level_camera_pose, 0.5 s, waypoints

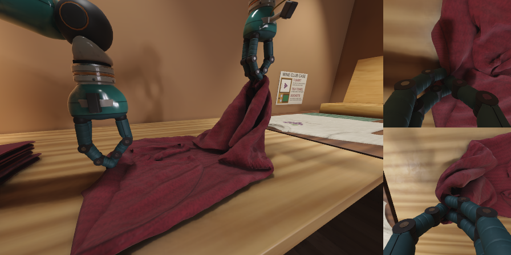R 184 -56 382, 8 100 3, -92 8 -37, 0, tips 0 -8 146, 12 5 147, -12 4 147. L -168 128 240, 0 100 0, 93 0 38, 0, tips 0 4 146, 12 -8 147, -12 3 145. Base. Head 0 14. Camera 164, 0 24 97, 100 0 0
R546486345508600503408508463000t500500500i500500500m500500500 L458532310500600500593500538000t500500500i500500500m500500500 B500500500 E500500

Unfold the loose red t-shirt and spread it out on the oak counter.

Rt500529482i500479488m500479488 L457529309500600500593500538000t500472482i500523488m500517490 E500499
